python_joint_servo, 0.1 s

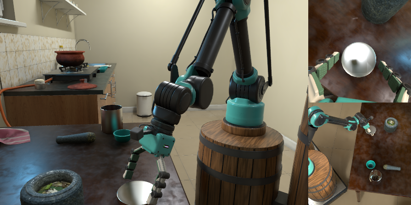R joints -90 35 140 -8 67 -159, 248 669 20, 13 40 -91, 94 -33 0, 116. Camera -112 1059 385, 60 -76 -24, -78 -62 0
arm.servo_j([-1.566, 0.604, 2.444, -0.144, 1.161, -2.781])
arm.gripper.move(0.116)

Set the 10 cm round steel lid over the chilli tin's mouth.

arm.servo_j([-1.565, 0.619, 2.459, -0.143, 1.162, -2.781])
